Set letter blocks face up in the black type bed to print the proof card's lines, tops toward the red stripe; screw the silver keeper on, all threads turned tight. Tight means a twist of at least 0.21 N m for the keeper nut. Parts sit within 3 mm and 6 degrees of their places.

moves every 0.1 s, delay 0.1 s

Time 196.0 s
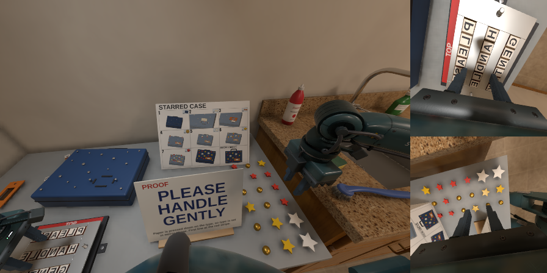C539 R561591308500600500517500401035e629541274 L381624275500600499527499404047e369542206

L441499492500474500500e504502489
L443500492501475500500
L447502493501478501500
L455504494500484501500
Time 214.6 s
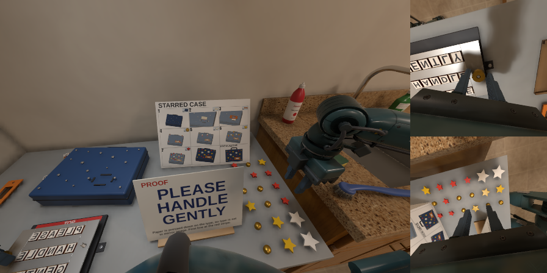C539 R561589308500600500517500401035e629540274 L366624272499600500401499517035e369535205

L500500500500443499500
L500500500500442499500
L500500500499442499500e499504499
L500500500499442499500
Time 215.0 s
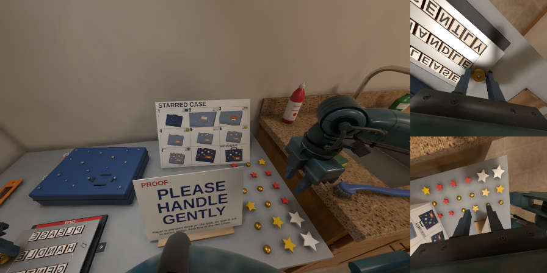C539 R561589308500600500517500401035e628540274 L366624272500600500424500436035e369535205

L500500501500442500500
L500501499499442500500
L500500500500442500500
L500500500500442499500
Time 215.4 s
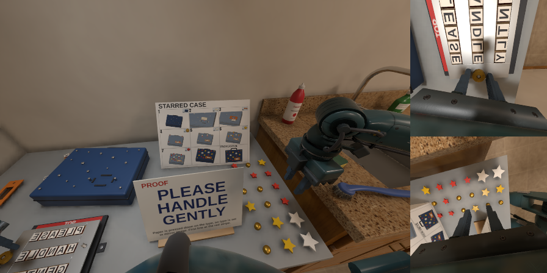C539 R561589308500600500517500401035e629540274 L366625272500600500500500400035e369536205

L500500500500442499500
L500500500500455500500
L500500500500479500500
L500499500500495500500
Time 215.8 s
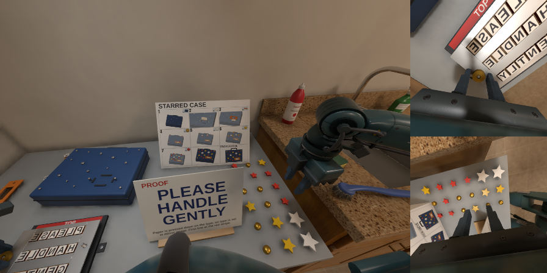C539 R561589308500600500517500401035e629540274 L366625272500600500567500425035e369536205

hold
hold
L500500500500500500479
hold
hold
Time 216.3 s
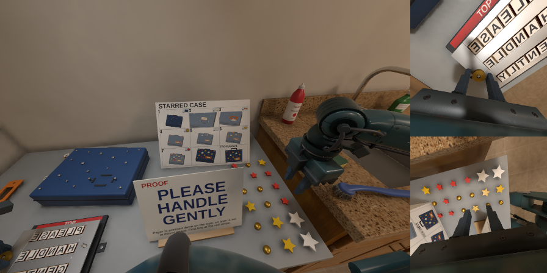C539 R561589308500600500517500401035e629540274 L366625272500600500568500426035e369536205

hold
hold
hold
L500500500500512500500
L500501500500534500500
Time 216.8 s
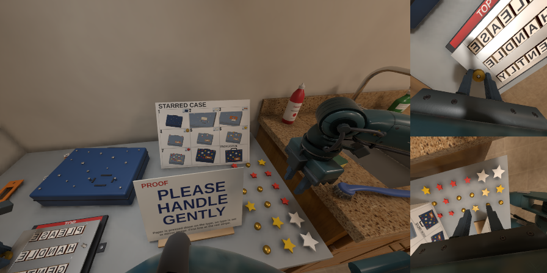C539 R561589308500600500517500401035e629540274 L366625272500600500566500425026e369536205

L500501500500550500500
L500501500501555500500
L500501500501555501500e500503499
L500501500501555501500
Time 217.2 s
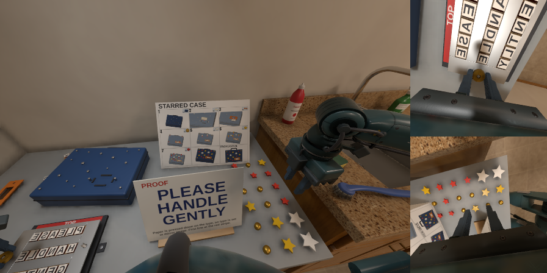C539 R561589308500600500517500401035e628540274 L366625272500600500509500400026e369535205

L500500500501555500500
L500500500501555500500
L500500500501555500500
L500501500501555500500
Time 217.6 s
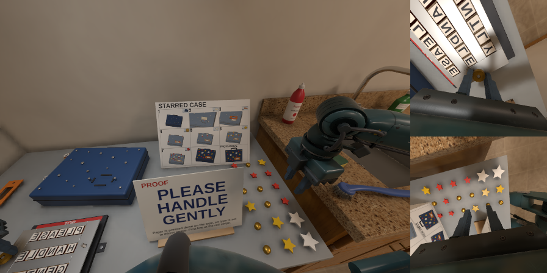C539 R561589308500600500517500401035e629540274 L366625272500600500433500426026e369536205

L500501500501555500500
L500501500501555501500
L500501500501555501500
L500501500500555500500
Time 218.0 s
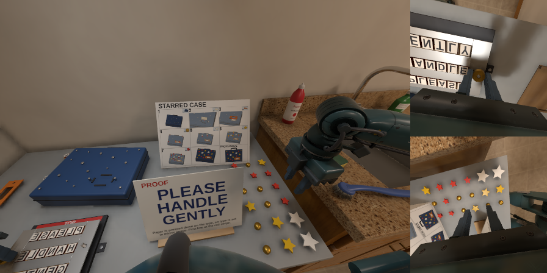C539 R561589308500600500517500401035e628540274 L366625272500600500400500499026e369535205

L500501500500555501500
L500501500500555501500
L500501500501555501500e500503498
L500500500501555501500
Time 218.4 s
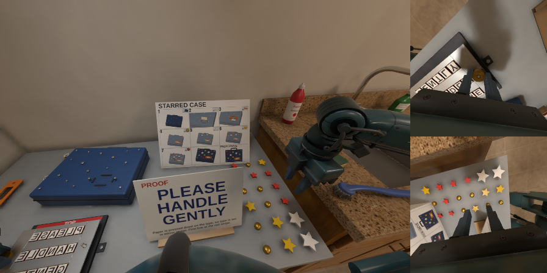C539 R561589308500600500517500401035e628540274 L366625272500600500432500573026e369535206

L500500500501555501500
L500500500501555501500
L500500500501555501500
L500500500501555500500
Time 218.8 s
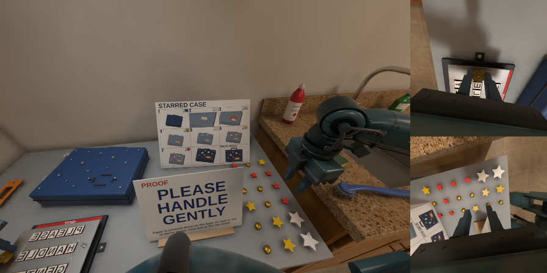C539 R561589308500600500517500401035e629540274 L366625272500600500518500598026e369535205

L500500500501555500500
L500500500501555500500
L500500500501550500500
L500500500501543500500
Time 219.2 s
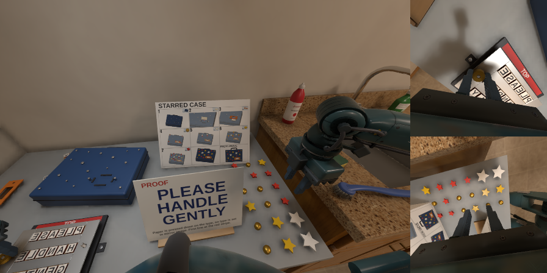C539 R561589308500600500517500401035e629540274 L366625272500600500579501562026e369535205

L500500501501530500500
L500500501501513500500
hold
hold
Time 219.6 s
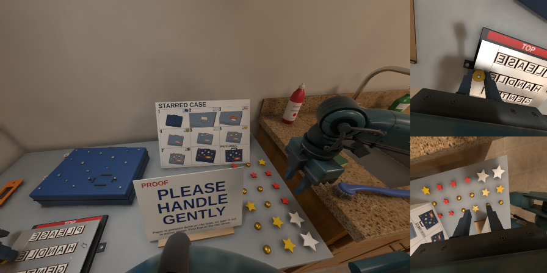C539 R561589308500600500517500401035e629540274 L366625272500600500598500522026e369535205

L500500500500500500510
L500500500500500500509
hold
hold
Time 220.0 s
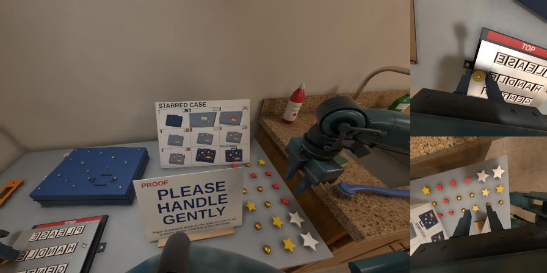C539 R561589308500600500517500401035e629540274 L366625272499600500598501522035e369535205

L500500500500487500500
L500500500500464499500
L500500500500448499500
L500500500500443500500e500502499
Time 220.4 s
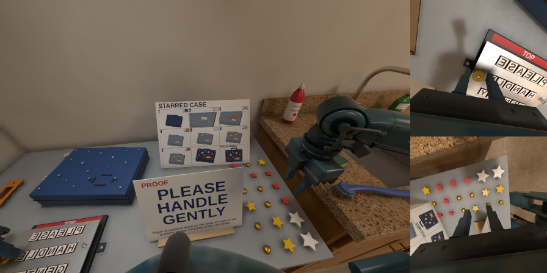C539 R561589308500600500517500401035e629540274 L366625272500600500584500554035e369535205

L500501500499442500500
L500500500499442499500
L500500500500442499500
L500500500500442500500
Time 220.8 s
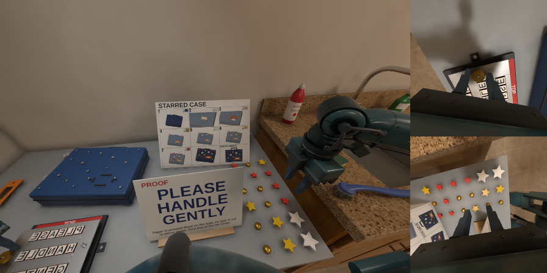C539 R561589308500600500517500401035e629540274 L366625272500600500524500597035e369535205

L500500500499442500500
L500500500499442499500
L500500500500442499500
L500500500500442500500e500502498
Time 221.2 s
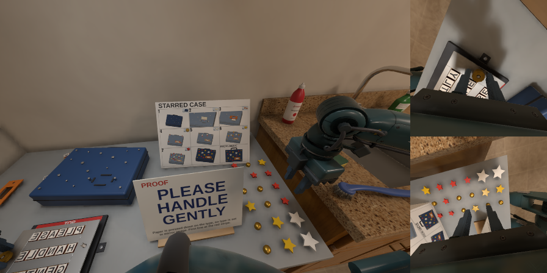C539 R561589308500600500517500401035e629540274 L366625272500600500440500580035e369535206

L500500500500443500500
L500500500500443499500
L500500500499442499500
L500500500499442499500
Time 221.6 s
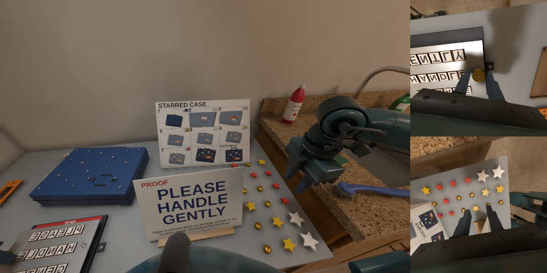C539 R561589308500600500517500401035e629540274 L366624272500600500400500507035e369535205

L500500500500442500500
L500500500500442500500
L500500500500442499500
L500500500500442499500e500502498
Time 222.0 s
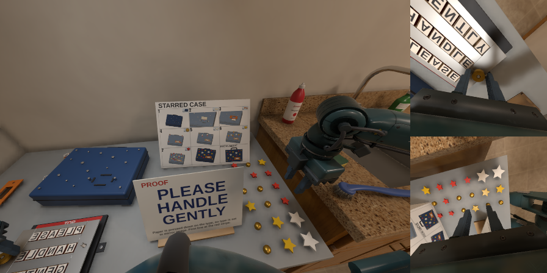C539 R561589308500600500517500401035e629540274 L366624272500600500431500428035e369535205

L500500500499442500500
L500500500499442500500
L500500500500442499500
L500500500500442499500
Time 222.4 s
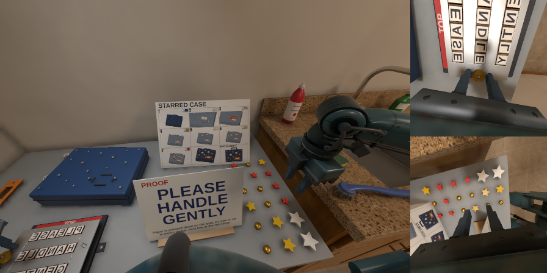C539 R561589308500600500517500401035e629540274 L366624272500600500511500401035e369536205

L500500500500455500500
L500500500500478500500
hold
L500500500
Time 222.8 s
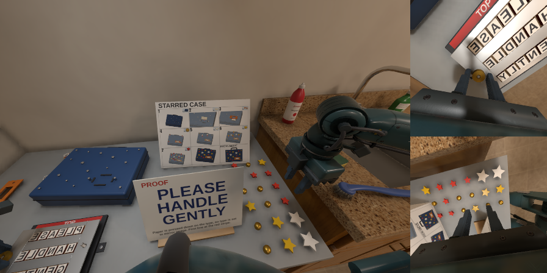C539 R561589308500600500517500401035e629540274 L366624272500600500568500427035e369535205

hold
L500500500500501500479
hold
L500500500500500500500
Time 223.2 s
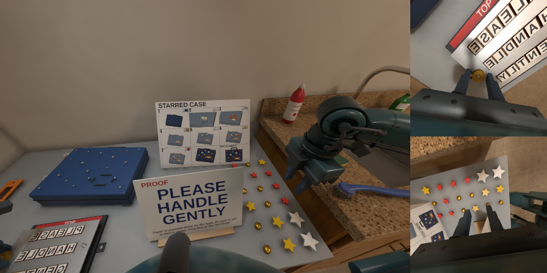C539 R561589308500600500517500401035e629540274 L366624272500600500567500426031e369535205

hold
hold
hold
L500500500500512500500
L500500500500534500500
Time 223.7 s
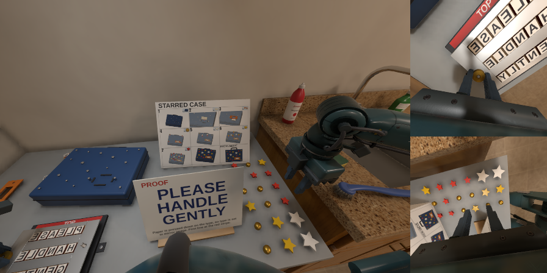C539 R561589308500600500517500401035e629540274 L366624272500600500566500425025e369535205

L500500500500550501500
L500500500501554501500
L500500500501555501500
L500500500501555501500e500502498
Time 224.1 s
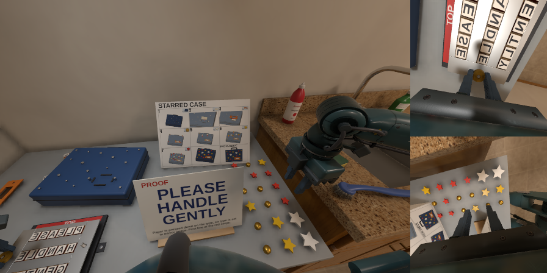C539 R561589308500600500517500401035e629540274 L366624272500600500510500400025e369535205

L500500500501555500500
L500500500501555500500
L500500500501555500500
L500500500501555500500
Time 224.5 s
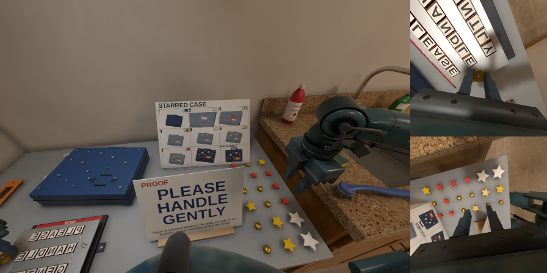C539 R561589308500600500517500401035e629540274 L366625272500600499433500426025e369536205

L500500500501555500500
L500500500501555500500
L500500500501555500500
L500500500501555501500
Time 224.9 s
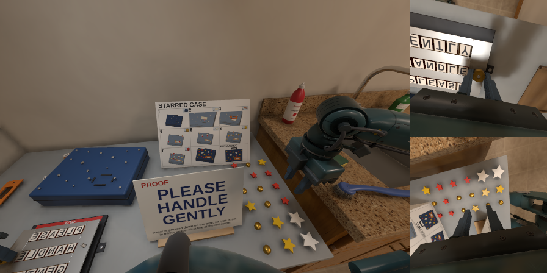C539 R561589308500600500517500401035e629540274 L366625272500600499400500499025e369535205

L500500500501555501500
L500500500501555501500
L500500500501555501500e500502498
L500500500501555501500
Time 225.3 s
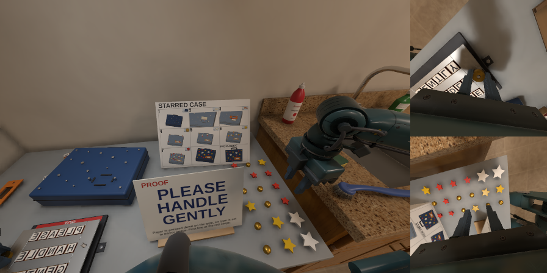C539 R561589308500600500517500401035e629540274 L366625272500600500439500580025e369535205

L500500500501555501500
L500500500501555501500
L500500500501555500500
L500500500501555500500
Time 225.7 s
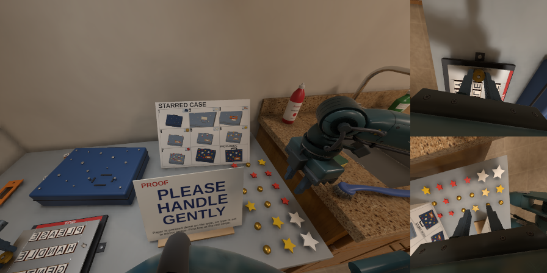C539 R561589308500600500517500401035e629540274 L366625272500600499508501600025e369536205

L500500500501555500500
L500500500501555500500
L500500500502550500500
L500500500502543500500
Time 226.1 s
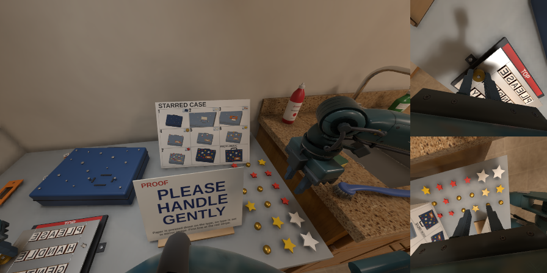C539 R561589308500600500517500401035e629540274 L366625272500600499579501562025e369535206

L500500500501530500500
L500500500500513500500
L500500500500503500500
hold
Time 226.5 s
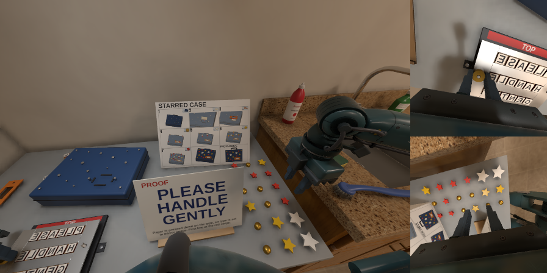C539 R561589308500600500517500401035e629540274 L366625272500600500598500522025e369535205

hold
L500500500500500500510
hold
hold
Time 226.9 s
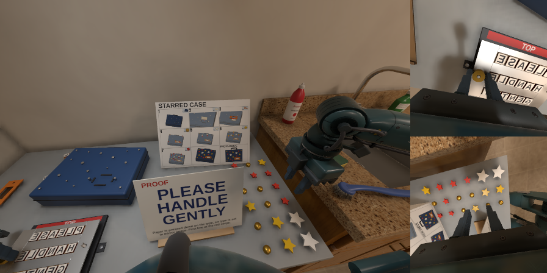C539 R561589308500600500517500401035e629540274 L366625272500600500598500521035e369535205

hold
L500500500500488500500
L500500500500467500500e500502498
L500500500500453499500
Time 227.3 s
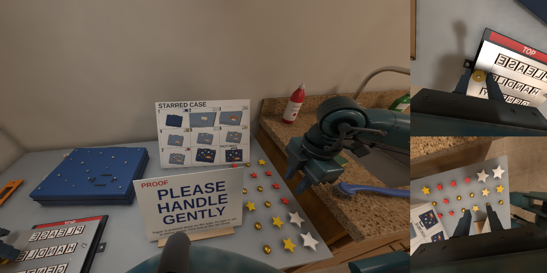C539 R561589308500600500517500401035e629540274 L366625272500600500594500535035e369535205

L500500501500449499500
L500500500499448500500
L500500500499448500500
L500500500500448500500
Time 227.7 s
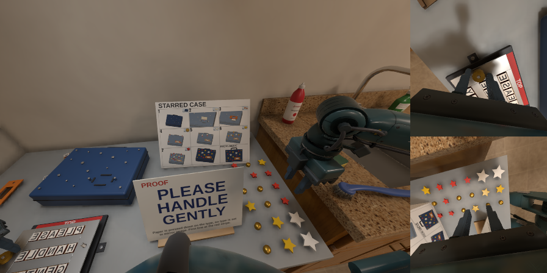C539 R561589308500600500517500401035e629540274 L366625272500600500543500590035e369535205

L500500500500448499500
L500500500500448499500
L500500500500448500500
L500500500499448500500e499504499
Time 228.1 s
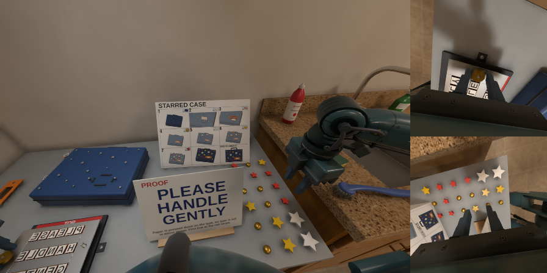C539 R561589308500600500517500401035e629540274 L366625272499600500458499591035e369535205

L500500500499448499500
L500500501500448499500
L500501499500448500500
L500500500500448500500
